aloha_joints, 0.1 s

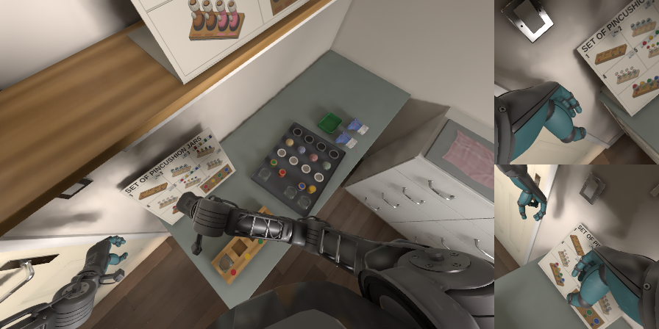R joints 11 -1 -57 119 -1 -90 16, 330 132 273, 0 0 -100, 73 69 0, 33, tips 15 23 124, 24 71 125, 6 70 125, -10 41 66. L joints -22 118 -41 138 -12 -45 134, 296 429 209, 0 2 -100, -96 -28 -1, 29, tips 15 -25 124, 24 -69 125, 6 -69 126, -10 -40 66. Torso joints 613. Base. Head -19 69. Camera 213 -18 871, 34 -12 -93, -33 -94 0
[-0.392, 2.052, -0.719, 2.411, -0.213, -0.778, 2.336, 0.30, 0.015, -0.025, 0.124, 0.024, -0.069, 0.125, 0.006, -0.069, 0.126, -0.010, -0.040, 0.066, 0.197, -0.012, -0.995, 2.073, -0.012, -1.568, 0.278, 0.34, 0.015, 0.023, 0.124, 0.024, 0.071, 0.125, 0.006, 0.070, 0.125, -0.010, 0.041, 0.066, 0.613, 0.000, 0.000, 0.000, -0.335, 1.199]

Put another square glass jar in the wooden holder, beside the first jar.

[-0.394, 2.050, -0.717, 2.410, -0.212, -0.777, 2.334, 0.31, 0.015, -0.025, 0.124, 0.023, -0.069, 0.126, 0.006, -0.069, 0.126, -0.010, -0.040, 0.066, 0.310, -0.043, -0.995, 1.984, -0.039, -1.603, 0.444, 0.34, 0.015, 0.023, 0.124, 0.024, 0.071, 0.125, 0.006, 0.071, 0.125, -0.010, 0.040, 0.065, 0.613, 0.000, 0.000, 0.000, -0.334, 1.199]
